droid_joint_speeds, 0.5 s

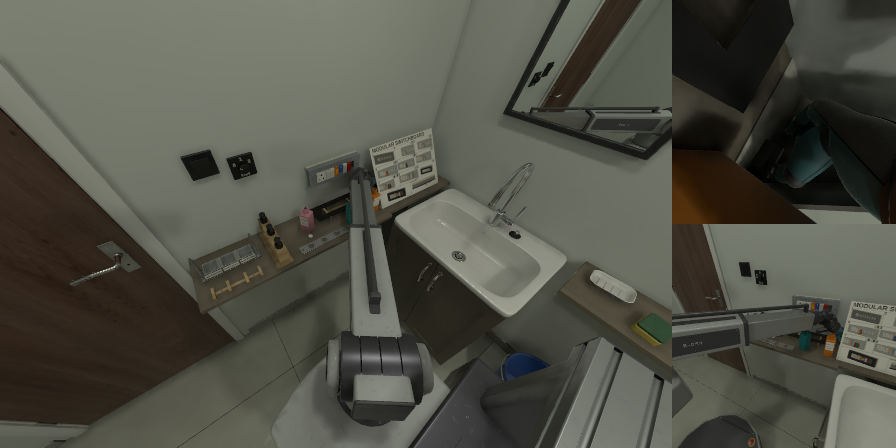R joints 40 82 280 -44 -54 -10, 606 -643 25, -56 -53 -63, 80 -55 -24, 21, tips 13 18 123, 15 72 123, 6 36 87, -8 31 78, -19 32 71. Torso joints 649. Base. Camera 16 120 770, 55 -43 -72, -62 -79 0

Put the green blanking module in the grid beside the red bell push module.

[0.02, 0.03, 0.013, 0.17, -0.02, -0.10, 0.96, 0.002, 0.008, -0.003, 0.000, 0.000, 0.000, 0.000, 0.000, 0.000, 0.000, 0.000, 0.000, 0.000, 0.000, 0.000, 0.000, 0.000, 0.000, 0.000]
